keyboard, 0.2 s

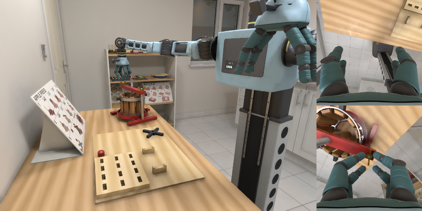R -234 189 1287, 0 100 0, -85 0 53, 16, tips 18 -16 131, 19 16 131, -19 16 131, -19 -16 131. L 233 45 398, 0 100 0, -51 0 86, 112, tips 19 66 131, 19 -66 131, -19 -66 131, -19 66 131. Base. Camera 1212, 0 28 96, 100 0 0

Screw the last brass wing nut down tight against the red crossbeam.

R> f5 e1
